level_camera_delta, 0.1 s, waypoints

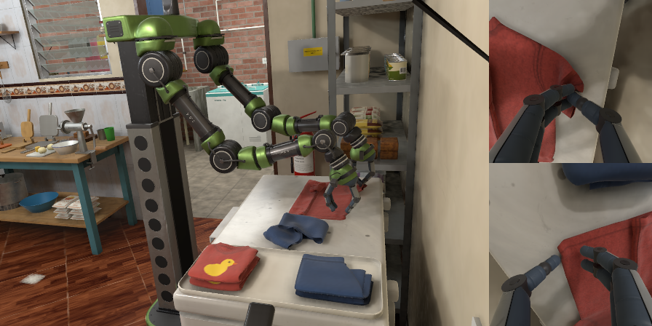R 277 560 1178, -7 100 3, -86 -8 51, 30, tips 0 -24 145, 12 23 147, -12 23 147. L 401 550 1367, -2 100 1, 93 2 -37, 0, tips 0 3 144, 12 -3 147, -12 -3 146. Base. Camera 598, -3 30 95, 100 9 0

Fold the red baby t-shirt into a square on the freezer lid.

R503501499501500503500t500500500i500501500m500501500 L500500500500500500500t500475484i500522488m500521488
